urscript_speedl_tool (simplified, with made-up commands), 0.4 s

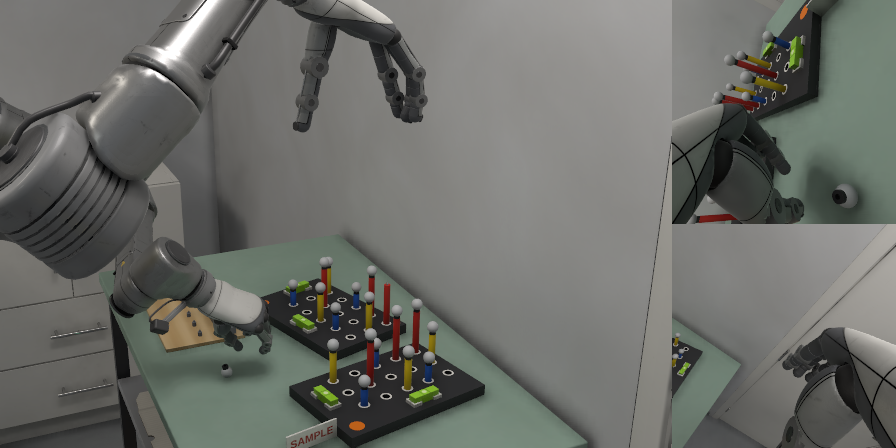R 18 228 939, 0 100 0, 92 0 40, 104, tips 9 -10 133, 25 112 135, 7 113 135, -11 113 131. L -149 745 1363, 11 86 51, -98 2 19, 17, tips 15 -27 134, 17 -72 136, 7 -49 72, -11 -45 65. Base. Camera 792, 0 36 93, 100 0 0

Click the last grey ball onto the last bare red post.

right: speedl(in_tool([0.002, 0.000, 0.000, 0.00, 0.00, 0.00]), a=5)
right: rq_move(0)
right: set_thumb([0.000, 0.000, 0.000])
right: set_index([0.000, 0.000, 0.000])
right: set_middle([0.000, 0.000, 0.000])
right: set_ring([0.000, 0.000, 0.000])
left: speedl(in_tool([-0.015, -0.001, 0.006, -0.08, 0.58, -0.25]), a=5)
left: rq_move(215)
left: set_thumb([0.001, -0.004, 0.000])
left: set_index([0.000, 0.000, 0.000])
left: set_middle([0.000, 0.002, 0.009])
left: set_ring([0.000, 0.000, 0.008])
set_base([0.000, 0.000, 0.000])
